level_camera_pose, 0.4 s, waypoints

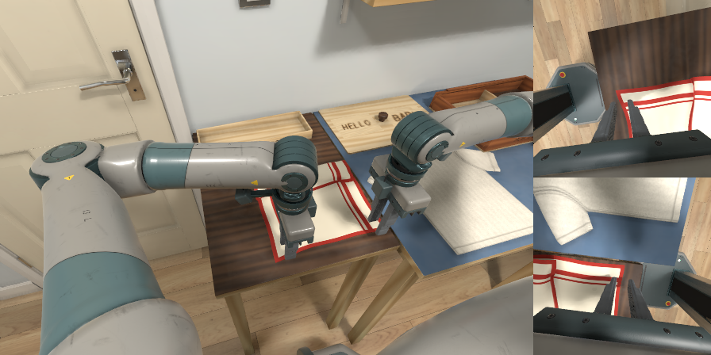R 253 558 365, 0 100 0, 24 0 -97, 26. L 37 559 306, 0 100 0, -23 0 97, 26. Base. Camera 598, -1 73 68, 100 2 0
R563640341500600500524500403026 L509640326500600500477500597026 B500500500

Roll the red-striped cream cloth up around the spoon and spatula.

R563647343500600501524501403026 L509647326500600500476500597026 B501500500
